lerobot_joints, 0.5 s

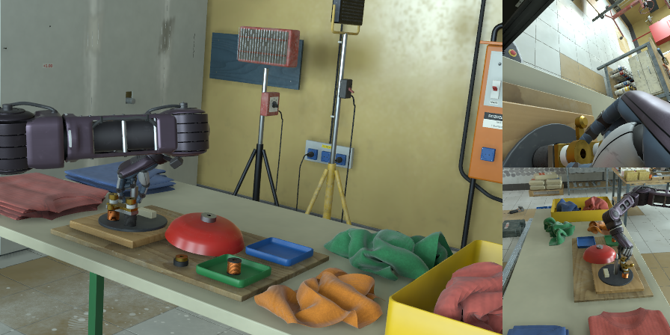R joints 94 34 -101 81 133 -70 -103, 497 -53 102, 19 18 -97, -70 72 0, 11, tips 12 23 104, 12 55 105, 6 38 53, -9 36 47, -18 35 43. Torso joints 568. Base. Camera -644 -1062 505, 84 51 -20, 53 -84 7
{"j1.pos": 93.8, "j2.pos": 34.3, "j3.pos": -100.7, "j4.pos": 81.3, "j5.pos": 133.3, "j6.pos": -70.5, "j7.pos": -102.6, "grip.pos": 13, "thumb_x.pos": 12.4, "thumb_y.pos": 23.2, "thumb_z.pos": 104.1, "index_x.pos": 12.4, "index_y.pos": 55.2, "index_z.pos": 105.5, "middle_x.pos": 5.7, "middle_y.pos": 38.1, "middle_z.pos": 52.9, "ring_x.pos": -8.7, "ring_y.pos": 35.6, "ring_z.pos": 47.2, "little_x.pos": -18.4, "little_y.pos": 35.5, "little_z.pos": 42.9, "t1.pos": 568.4, "forward.pos": 0.0, "left.pos": 0.0, "turn_left.pos": 0.0}

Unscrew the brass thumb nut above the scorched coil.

{"j1.pos": 111.6, "j2.pos": 39.5, "j3.pos": -123.8, "j4.pos": 107.0, "j5.pos": 109.6, "j6.pos": -28.3, "j7.pos": -37.2, "grip.pos": 24, "thumb_x.pos": 13.0, "thumb_y.pos": 18.6, "thumb_z.pos": 104.1, "index_x.pos": 13.6, "index_y.pos": 60.8, "index_z.pos": 105.6, "middle_x.pos": 5.7, "middle_y.pos": 38.2, "middle_z.pos": 52.8, "ring_x.pos": -8.8, "ring_y.pos": 34.2, "ring_z.pos": 47.1, "little_x.pos": -18.1, "little_y.pos": 35.5, "little_z.pos": 43.0, "t1.pos": 566.5, "forward.pos": 0.1, "left.pos": 0.0, "turn_left.pos": 0.0}
